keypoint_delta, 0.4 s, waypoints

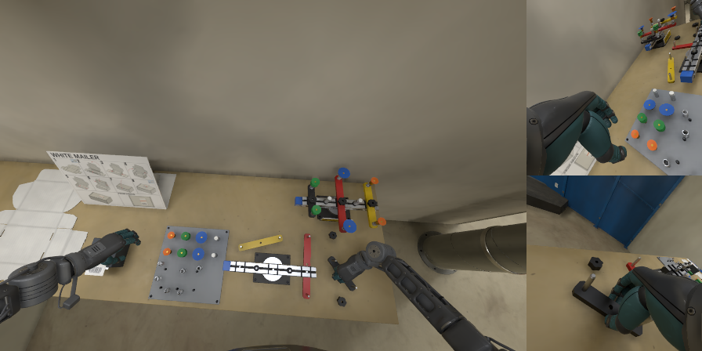R 340 931 -49, 0 100 0, -82 0 -57, 24, tips 15 29 124, 24 68 125, 6 68 125, -10 41 63. L -455 698 30, -1 100 1, -56 0 -83, 45, tips 15 -17 124, 21 -77 126, 4 -77 125, -12 -77 122. Base. Camera 1796, 0 92 40, 100 0 0

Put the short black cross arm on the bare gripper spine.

R471445502488500491512500509t505537482i497480493m499479491r500501495 L500500499498501497503501505t500500500i500500500m500500500r500500500 B500500500
